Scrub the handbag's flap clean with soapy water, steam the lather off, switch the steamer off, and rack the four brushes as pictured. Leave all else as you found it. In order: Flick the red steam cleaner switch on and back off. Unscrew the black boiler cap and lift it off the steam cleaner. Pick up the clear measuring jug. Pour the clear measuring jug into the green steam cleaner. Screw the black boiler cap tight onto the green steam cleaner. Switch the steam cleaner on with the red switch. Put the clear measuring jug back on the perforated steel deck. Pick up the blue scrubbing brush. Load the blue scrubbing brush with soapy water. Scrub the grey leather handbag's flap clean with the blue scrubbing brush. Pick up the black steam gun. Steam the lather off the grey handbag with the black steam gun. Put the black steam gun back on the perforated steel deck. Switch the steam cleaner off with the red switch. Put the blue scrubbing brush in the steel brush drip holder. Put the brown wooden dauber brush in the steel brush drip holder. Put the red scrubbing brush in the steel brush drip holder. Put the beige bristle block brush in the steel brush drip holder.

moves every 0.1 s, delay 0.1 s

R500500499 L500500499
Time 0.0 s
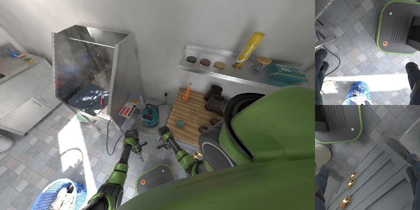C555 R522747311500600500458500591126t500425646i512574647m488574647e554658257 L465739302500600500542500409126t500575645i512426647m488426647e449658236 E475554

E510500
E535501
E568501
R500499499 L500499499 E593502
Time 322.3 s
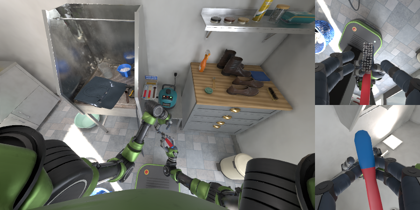C555 R517686311459437566415500447013t500486644i512517646m488515646e572657233 L513675323496597478593512534044t500531646i512470647m488470647e457657265 E505555

hold
hold
hold
hold
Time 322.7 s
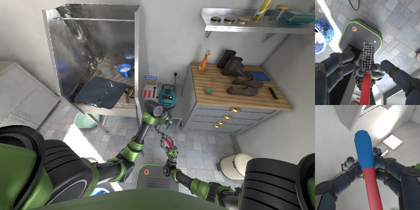C555 R517686311459437566415500447013t500486644i512517646m488515646e572657233 L513675323496597478593512534044t500531646i512470647m488470647e457657265 E505555

Ri500483492m500486494
hold
hold
hold
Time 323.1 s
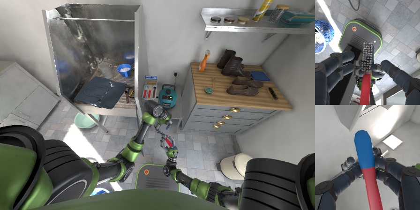C555 R517686311459437566415500447013t500485644i512517646m488515646e572657233 L513675323496597478593512534044t500531646i512470647m488470647e457657265 E505555

hold
hold
hold
hold
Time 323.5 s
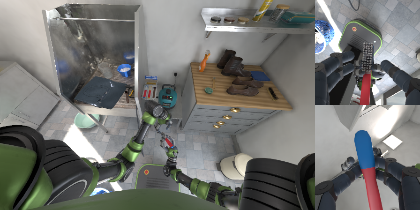C555 R517686311459437566415500447013t500486644i512517646m488515646e572657233 L513675323496597478593512534044t500531646i512470647m488470647e457657265 E505555

hold
hold
hold
hold
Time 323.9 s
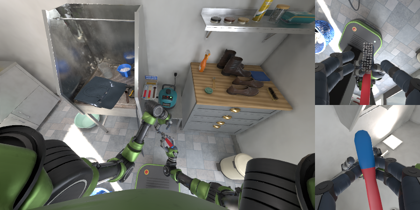C555 R517686311459437566415500447013t500486644i512517646m488515646e572657233 L513675323496597478593512534044t500531646i512470647m488470647e457657265 E505555

hold
hold
hold
hold
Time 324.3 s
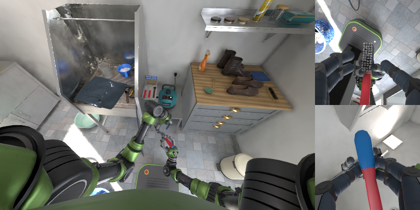C555 R517686311459437566415500447013t500486644i512517646m488515646e572657233 L513675323496597478593512534044t500531646i512470647m488470647e457657265 E505555

hold
hold
hold
hold
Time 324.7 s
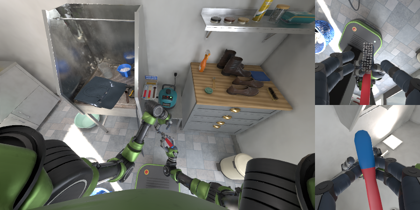C555 R517686311459437566415500447013t500486644i512517646m488515646e572657233 L513675323496597478593512534044t500531646i512470647m488470647e457657265 E505555

hold
hold
hold
hold
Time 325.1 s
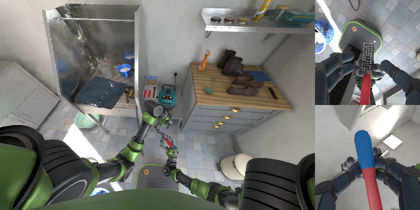C555 R517686311459437566415500447013t500486644i512517646m488515646e572657233 L513675323496597478593512534044t500531646i512470647m488470647e457657265 E505555

hold
hold
hold
hold
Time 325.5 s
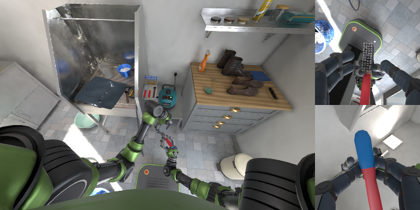C555 R517686311459437566415500447013t500486644i512517646m488515646e572657233 L513675323496597478593512534044t500531646i512470647m488470647e457657265 E505555

hold
hold
hold
hold
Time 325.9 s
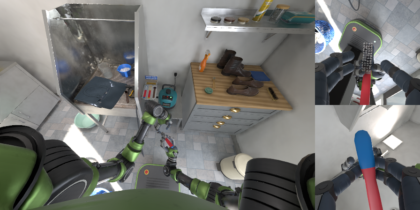C555 R517686311459437566415500447013t500486644i512517646m488515646e572657233 L513675323496597478593512534044t500531646i512470647m488470647e457657265 E505555

hold
hold
hold
hold
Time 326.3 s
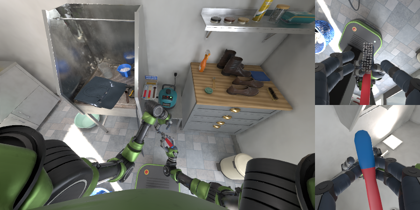C555 R517686311459437566415500447013t500486644i512517646m488515646e572657233 L513675323496597478593512534044t500531646i512470647m488470647e457657265 E505555

L499510498495498497500
L498521496491497495500
L497529495488496493500
L498530494488496493500
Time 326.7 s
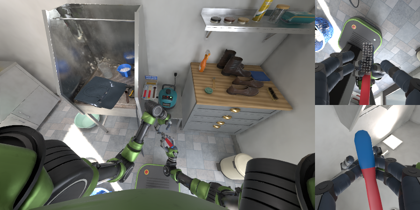C555 R517686311459437566415500447013t500486644i512517646m488515646e572657233 L513679322499596472593511535044t500531646i512470647m488470647e456658264 E505555

L499525495491497494500
L499520494
L500515494
L500512494
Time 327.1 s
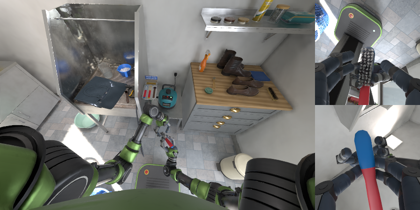C555 R517686311459437566415500447013t500486644i512517646m488515646e573657233 L513688320506593463592509537044t500531646i512470647m488470647e454658261 E505555

L501508495
hold
hold
hold
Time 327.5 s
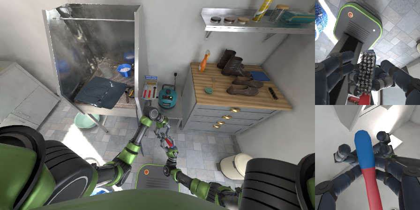C555 R517686311459437566415500447013t500486644i512517646m488515646e572657233 L513690319506593463593509537044t500531646i512470647m488470647e454658260 E505555

hold
hold
hold
hold
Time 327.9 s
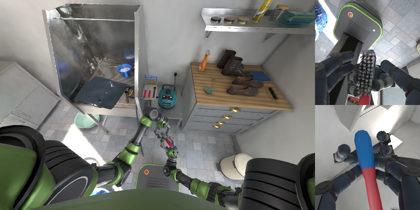C555 R517686311459437566415500447013t500486644i512517646m488515646e572657233 L513690319506593463592509537044t500531646i512470647m488470647e453658260 E505555

hold
hold
hold
Lt500499500i500502500m500501500
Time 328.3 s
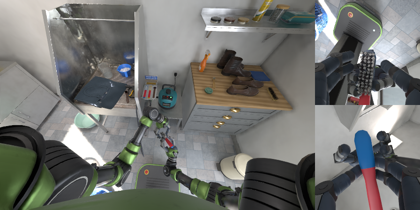C555 R517686311459437566415500447013t500486644i512517646m488515646e572657233 L513690319506593463592509537044t500531646i512470647m488470647e453658260 E505555

Lt500494500i500506500m500505500
hold
Lt500494500i500506500m500505500
Lt500494500i500506500m500505500
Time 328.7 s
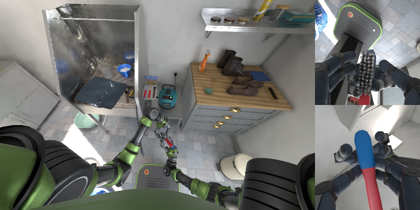C555 R517686311459437566415500447013t500486644i512517646m488515646e572657233 L513690319506593463592509537033t500525646i512475647m488475647e453658260 E505555

Lt500494500i500506500m500505500
Lt500494500i500506500m500505500
Lt500494500i500506500m500505500
Lt500500499i500506500m500505500
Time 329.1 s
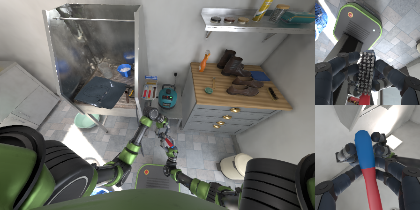C555 R517686311459437566415500447013t500486644i512517646m488515646e572657233 L513690319506593463592509537023t500520646i512481647m488480647e453658260 E505555

L499500499t500501499i500501499m500505500
Lm500505500
Lt500499500i500503499m500501500
Rt500518492i500484494 Lt500490497i500509498m500505498
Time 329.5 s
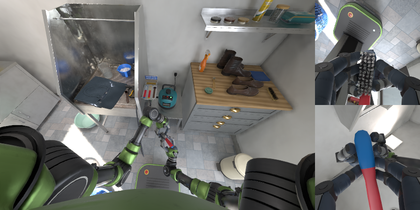C555 R517686311459437566415500447013t500486644i512517646m488515646e572657233 L513690319506593463592509537022t500522646i512482647m488484647e453658260 E505555

Lt500482493i500515495m500511495
Lt500477490i500518493m500516493
Lt500479491
Li500518493
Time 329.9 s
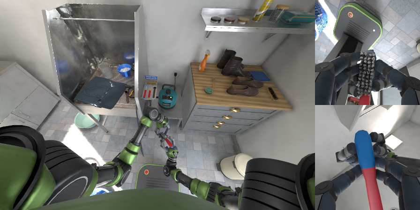C555 R517686311459437566415500447013t500486644i512517646m488515646e572657233 L513690319506593463592509537018t500519644i512484647m488485646e453658260 E505555

hold
hold
hold
hold
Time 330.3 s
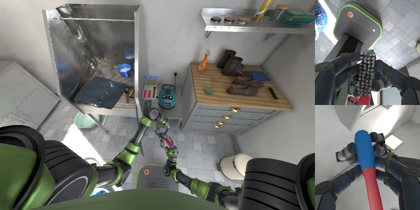C555 R517686311459437566415500447013t500486644i512517646m488515646e572657233 L513690319506593463592509537018t500519644i512484647m488485646e453658260 E505555

hold
hold
Rt500509496i500491497m500493497
Rt500499500i500499500m500499500
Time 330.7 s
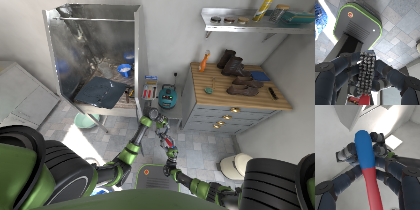C555 R517686311459437566415500447013t500486644i512517646m488515646e572657233 L513690319506593463592509537018t500519644i512484647m488485646e453658260 E505555

Rt500498500i500501500m500501500
Rt500497500i500503500m500503500
Rt500497500i500503500m500504500
Rt500491501i500508500m500509500
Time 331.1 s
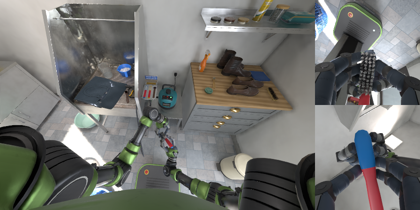C555 R517686311459437566415500447020t500482644i512520646m488518646e572657233 L513690319506593463592509537016t500518644i512485647m488485646e453658260 E505555

Rt500483501i500516500m500517500
Rt500483501i500514500m500516500
hold
Rm500505500
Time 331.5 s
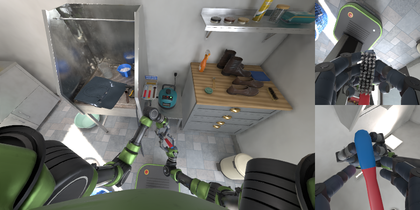C555 R517686311459437566415500447052t500465645i512534646m488534646e572657233 L513690319506593463592509537016t500518644i512485647m488485646e453658260 E505555

hold
Rt500499500
R503503495
R507511487
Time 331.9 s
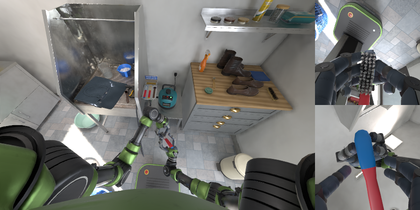C555 R518687311459437566415500447055t500463645i512536646m488535646e572657233 L513690319506593463592509537016t500518644i512485647m488485646e453658260 E505555

R512518480
R514522476
R513518479
R508511487
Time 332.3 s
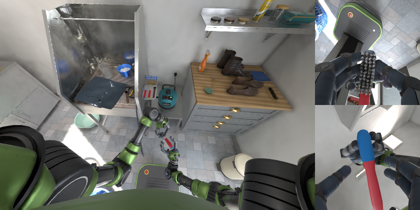C555 R522693305459437566415500447055t500463645i512536646m488535646e573657234 L513690319506593463592509537016t500518644i512485647m488485646e453658260 E505555

R503504494
Lt500482493m500516493
hold
hold
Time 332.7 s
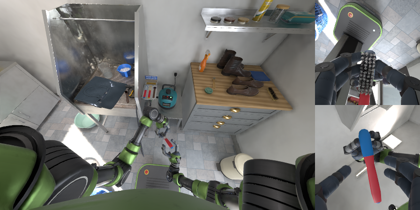C555 R523694303459437566415500447055t500463645i512536646m488535646e572657235 L513690319506593463592509537016t500518644i512485647m488485646e453658260 E505555

hold
hold
B502496500
B506485500
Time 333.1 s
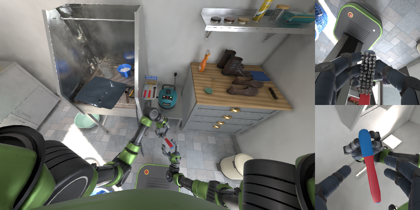C555 R523694303459437566415500447055t500463645i512536646m488535646e573657235 L513690319506593463592509537016t500518644i512485647m488485646e454658260 E505555

B512470500
B517457500
B519452500
B518455501
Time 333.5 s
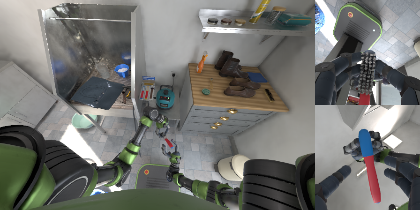C555 R524694303459437566415500447055t500463645i512536646m488535646e577657236 L514690320506593463593508537016t500518644i512485647m488485646e458658262 E505555

B514466501
B508482500
L492498497500500499500 B505496500
B512502500
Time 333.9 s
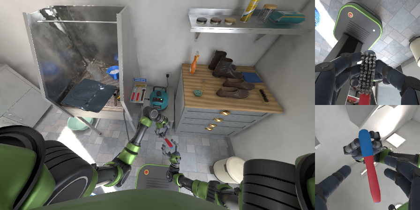C555 R521694303459437566415500447055t500463645i512536646m488535646e570657235 L511690319506593463592509537016t500518644i512485647m488485646e451658259 E505555

B524502500
B537501500
B547500500
B555499500
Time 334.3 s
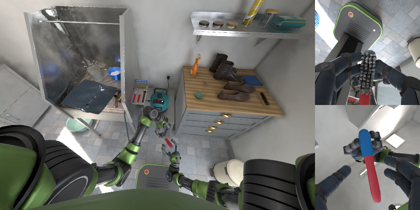C555 R523694305459437566415500447055t500463645i512536646m488535646e574657240 L513690321506593463593508537016t500518644i512485647m488485646e455658266 E505555

B558499500
B558500501
B555500501
B550500501
